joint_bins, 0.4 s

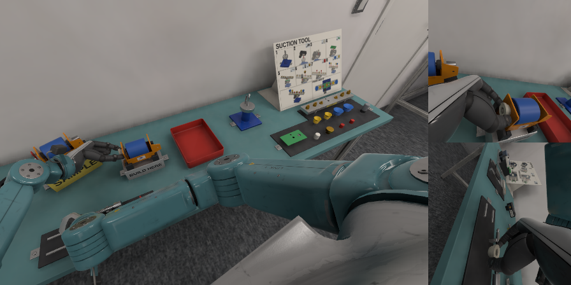R joints 53 -4 -86 86 3 -75 34, 442 122 52, 39 -26 -89, 65 76 6, 13, tips 15 27 124, 15 67 125, 6 43 67. L joints 50 12 -41 55 81 -44 25, 606 5 105, -18 -85 -49, -98 10 19, 13, tips 15 -27 124, 15 -66 125, 6 -45 62. Torso joints 380. Base. Head -33 48. Camera 111 -42 585, 57 -36 -74, -54 -84 0

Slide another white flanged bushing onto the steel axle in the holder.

127 136 141 136 138 139 167 0 128 128 128 128 128 128 128 129 128 128 128 128 128 128 128 128 0 128 128 128 128 128 128 128 128 128 128 128 128 128 128 128
